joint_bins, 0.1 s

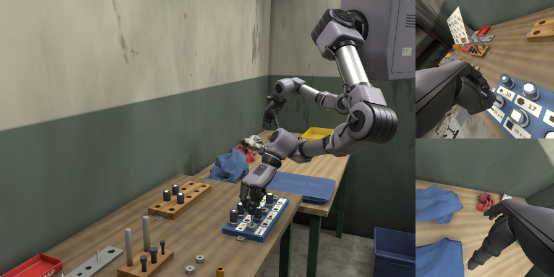R joints 31 -10 76 163 78 -167, 623 -93 207, -13 -1 -99, 97 -19 -12, 96, tips 15 -12 123, 26 105 124, 5 106 125, -16 106 122, -40 102 103. L joints -50 19 119 -24 -79 112, 120 448 105, 0 0 -100, 2 -100 0, 20, tips 15 -28 124, 22 -63 125, 5 -64 125, -12 -43 56, -28 -40 51. Torso joints 678. Base. Camera -702 1149 585, 82 -53 -24, -54 -84 0

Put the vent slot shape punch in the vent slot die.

128 128 128 128 128 128 255 128 128 128 128 128 128 128 128 128 128 128 128 128 128 128 129 127 126 127 129 128 14 128 128 128 128 128 128 128 128 128 128 128 128 128 128 128 128 128 128 128
